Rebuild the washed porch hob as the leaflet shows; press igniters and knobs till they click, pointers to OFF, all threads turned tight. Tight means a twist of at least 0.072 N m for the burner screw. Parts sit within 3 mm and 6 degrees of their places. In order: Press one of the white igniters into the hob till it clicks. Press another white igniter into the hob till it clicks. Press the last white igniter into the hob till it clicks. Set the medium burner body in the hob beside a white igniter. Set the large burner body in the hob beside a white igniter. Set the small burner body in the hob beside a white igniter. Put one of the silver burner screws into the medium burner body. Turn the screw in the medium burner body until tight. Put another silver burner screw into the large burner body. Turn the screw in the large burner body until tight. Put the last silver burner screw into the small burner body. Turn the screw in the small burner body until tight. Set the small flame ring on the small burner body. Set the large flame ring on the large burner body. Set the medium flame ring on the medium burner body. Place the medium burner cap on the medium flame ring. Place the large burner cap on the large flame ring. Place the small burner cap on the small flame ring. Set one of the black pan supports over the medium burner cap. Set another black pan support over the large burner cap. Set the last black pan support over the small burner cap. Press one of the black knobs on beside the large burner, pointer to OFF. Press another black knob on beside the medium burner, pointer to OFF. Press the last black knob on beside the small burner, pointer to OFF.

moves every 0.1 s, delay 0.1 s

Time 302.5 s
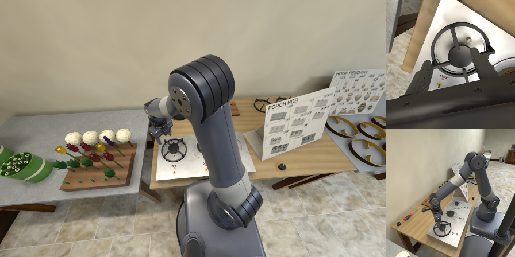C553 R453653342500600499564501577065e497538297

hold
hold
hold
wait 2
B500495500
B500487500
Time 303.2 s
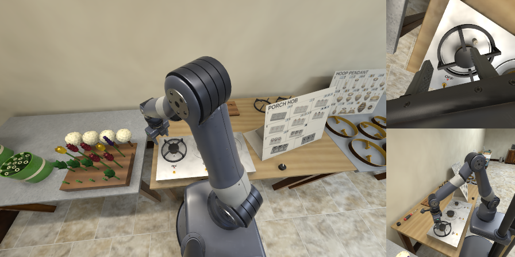C553 R451652341499600499564501577065e497538297

B500477500
B500469500
B500461500
R501499499 B500454500
B500447500
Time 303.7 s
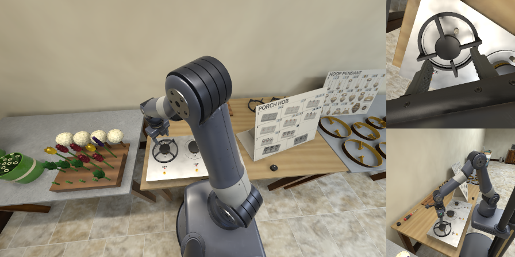C553 R451652341499600499564501577065e498538297

B501442500
B501436500
B500433500
B500431500
B500430500
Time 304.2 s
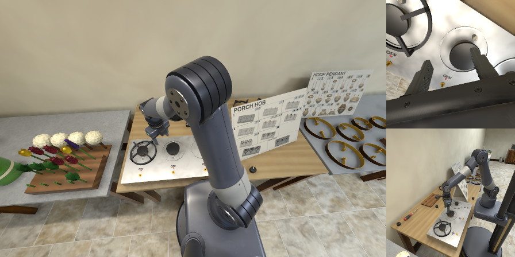C553 R451652341499600499564501577065e497538297

B500430500
B500433500
B501435500
B501441500
B500446500
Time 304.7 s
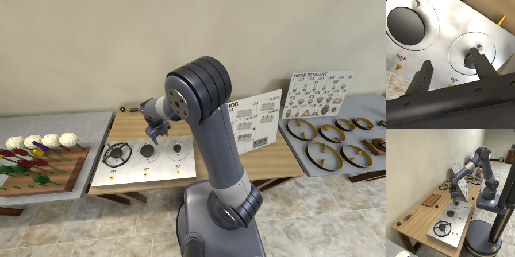C553 R451652341499600499564501577065e496538297

B500451500
B500458500
B500465500
B500473500
B500484500
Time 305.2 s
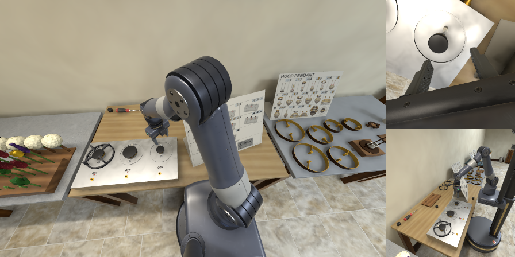C553 R451652341499600499564501577065e496538297

B500492500
B507499499
B522501499
B538501500
B547500500
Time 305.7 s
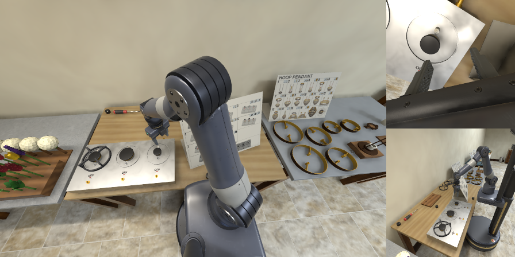C553 R451652342499600500564501577065e497538298

B548500500
B542500500
B529500500
B513500500
hold
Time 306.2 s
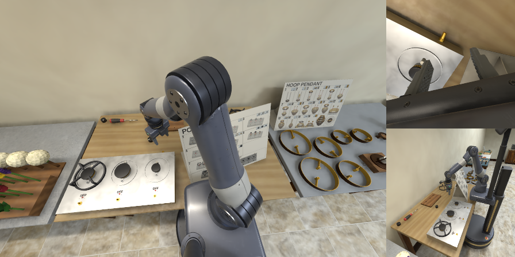C554 R451652341499600499564501577065e497538296

hold
hold
hold
hold
hold
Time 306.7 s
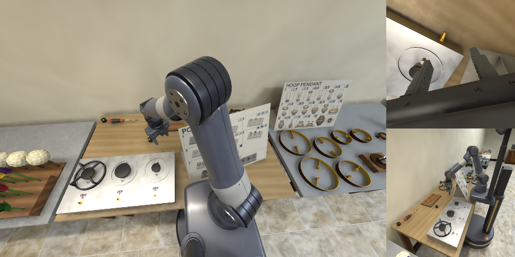C553 R451652341499600499564501577065e497538297

R505501508500501499500
R510502519499502499500
R517503532499502498500
R524503541499503497500
R531501547499503497500
R536499548499503497500
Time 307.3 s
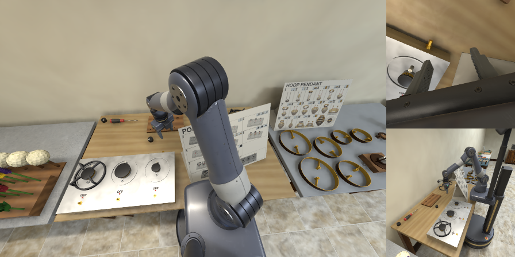C553 R459653357503600497567500574065e498543308

R543498544500503498500
R548499538500502498500
R551500532
R553501530500501499500
R554501527
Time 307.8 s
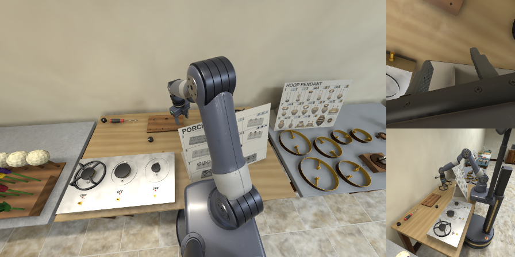C553 R483653379506600496570499571065e509547319

R554502526501500500500
R554504526501499501500
R552505527502498501500
R551511528502498502500
R546519527502498502500
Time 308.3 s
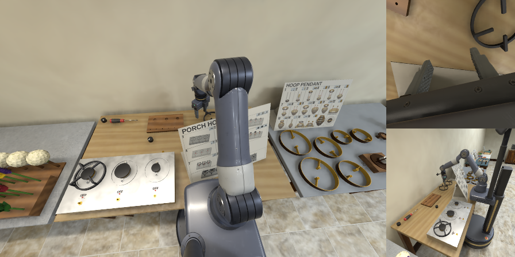C553 R512656394505600497569499572065e522552327

R534530522501497502500
R522537515501497503500
R511533507502497502500
R504523501502498501500
R500511499
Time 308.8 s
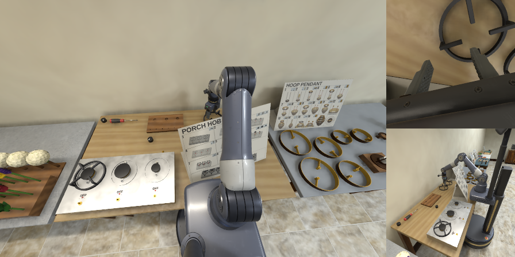C553 R526672403500600499565500576065e528562337

hold
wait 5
R500499499
hold
hold
R499507500500499501500
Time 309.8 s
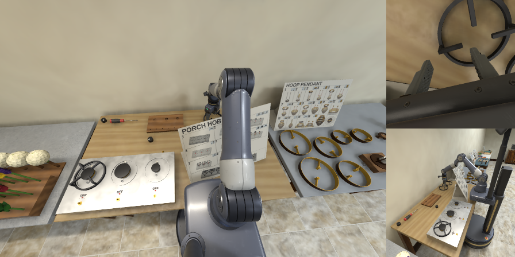C553 R525674403500600500565500576065e528563337

R498515500
R499519500
R500518499
R501516499
R501513499
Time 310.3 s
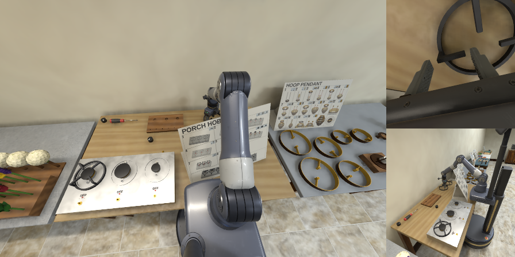C553 R525683403499600500564501576065e528568341

R500507499
R500502499
hold
R501499499500500500460
R501499499500500500460
R500499500500500500460
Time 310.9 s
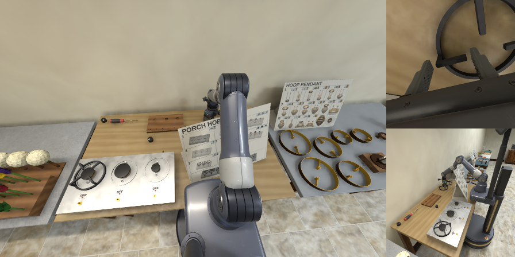C553 R525685403499600500564501576059e528569342

R500499500500500500460
R500500499501500500490
R500500499501500500490
R500500499500500500490
hold
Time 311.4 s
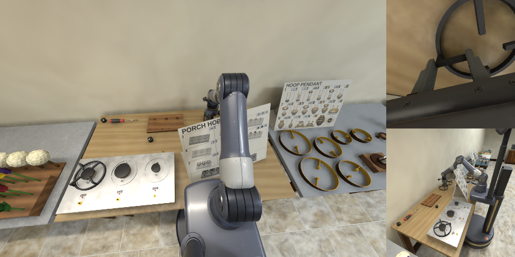C553 R525685403499600500565501576049e528570342

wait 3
R501489499
R500477499
R497459497
R491447492500500499500
R481445484499500498500
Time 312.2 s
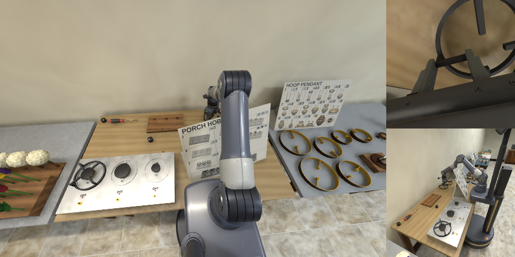C554 R523674402499600499565501576049e527560335

R470452476
R461461469499500499500
R457468465499500499500
R455477464
R453481463500500499500
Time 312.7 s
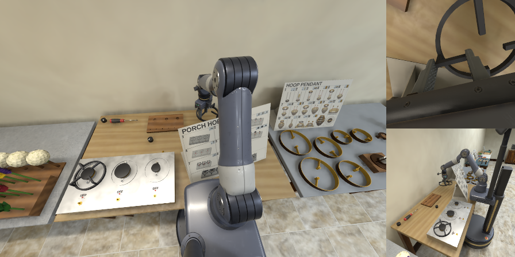C553 R505652387501600497565502576049e518545320

R451484461
R452487462500500499500
R451489461
R450490461
R451491462500500500500
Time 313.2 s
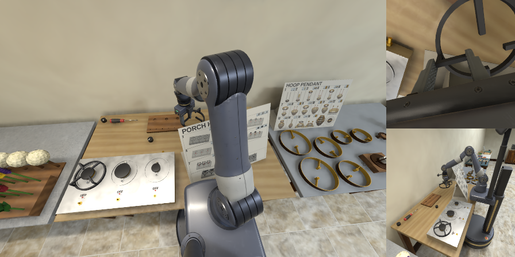C553 R478646366502600496565502576049e507539306

R451492462
R450493462
R450494462500500500500
R451495462
R450497461
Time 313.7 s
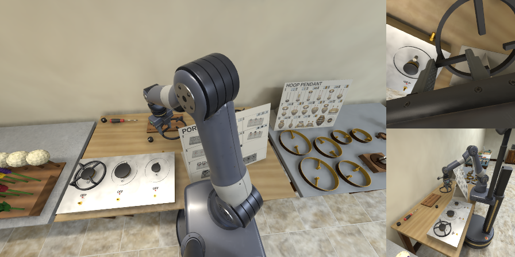C553 R451643346502600495565502576049e497538297

R452498462
R451498461501500501500
R452499461502500501500
R452501460
R453503461501499501500
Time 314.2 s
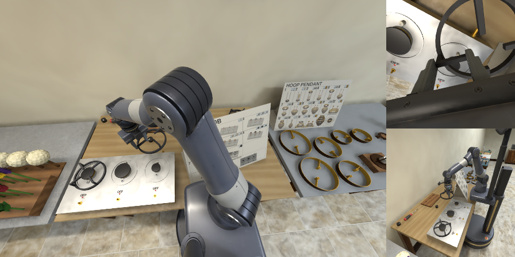C553 R424643324502600496565502576049e484542289

R453504460501499501500
R454507459502499501500
R455510460
R458517463502499501500
R465525469502500501500
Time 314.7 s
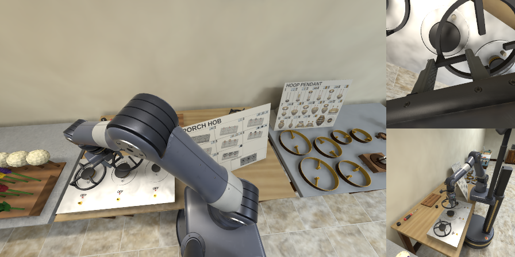C553 R399647302500600498564501577049e469551281

R479532481502500501500
R492536493
R499532499
R501523501
R502511501
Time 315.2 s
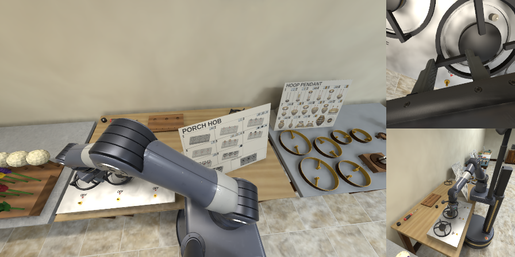C553 R390665295499600499564501577049e460561280

hold
hold
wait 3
R502498501
hold
hold
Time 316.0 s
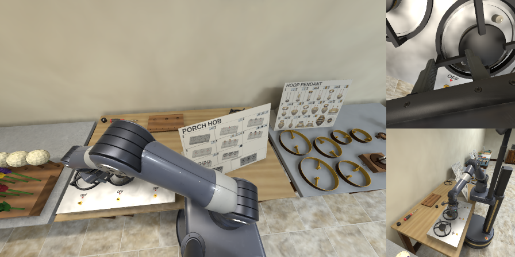C553 R391667295499600500564501577049e460561280

hold
R502500498
R503502497
R503505497501499499500
R502506499
R501503500
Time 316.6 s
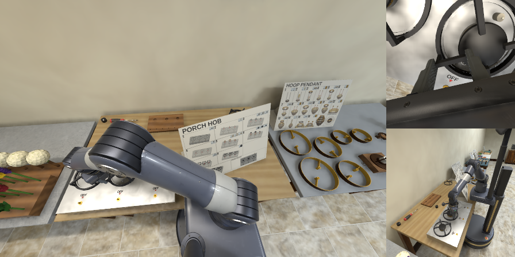C553 R391669295499600500563501577049e459562280

hold
hold
R501501500500501500510
R501501500500500500508
hold
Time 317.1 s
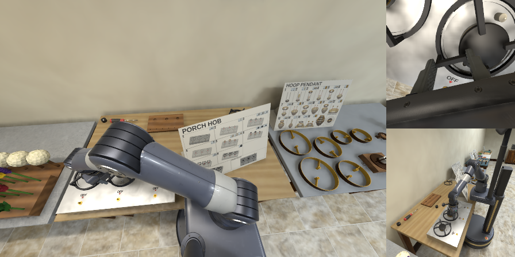C553 R391670295499600499564501577058e459562280

hold
R501494500
R501484500
R507472503500501500500
R516464509501502500500
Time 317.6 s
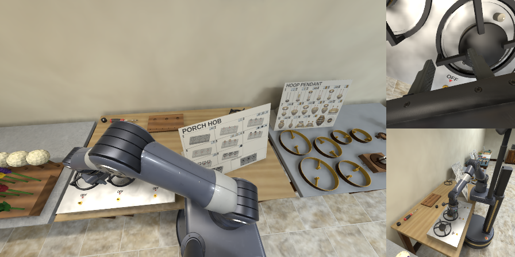C553 R391666295499600500563501577057e462559280

R529465517501503500507
R541471525500503500500
R550476531500503499500
R553481532
R555485533501502499500
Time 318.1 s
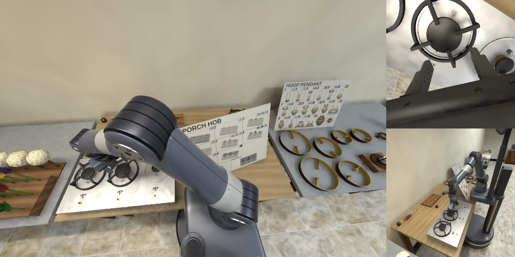C553 R411650307499600501567500574064e479543284

R554488533501503499500
R555490534
R554491534500502499500
R554491534
R554491534501502500500
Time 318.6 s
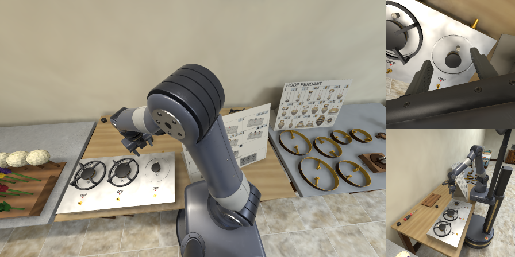C553 R440644325500600501570499571064e497534288

R554491535
R553492535500501499500
R553493535500501499500
R554493536
R554494536
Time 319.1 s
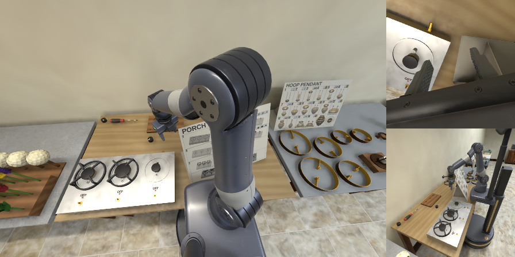C553 R469640345500600501572499569064e511531291

R553496535
R553497535
R555498536
R554500535
R554501535
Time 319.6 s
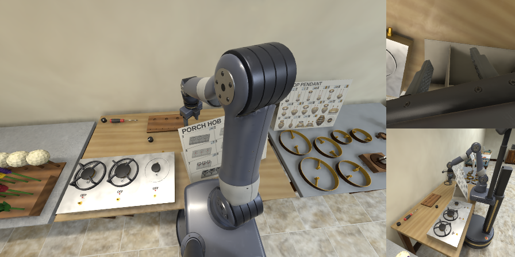C553 R497638364500600502572499569064e520532298

R555503534
R555505533
R555507533500499500500
R554509532
R554512532500499499500
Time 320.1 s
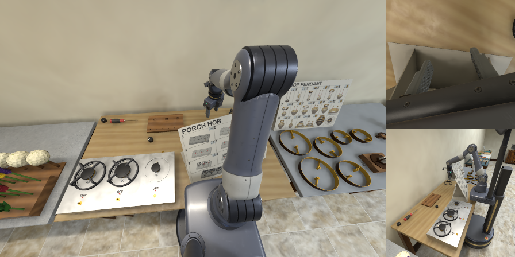C553 R527641382500600501571499570064e530539312

R555514531500498499500
R554517530500498500500
R553520528501498500500
R550525526501498500500
R548530525500498500500
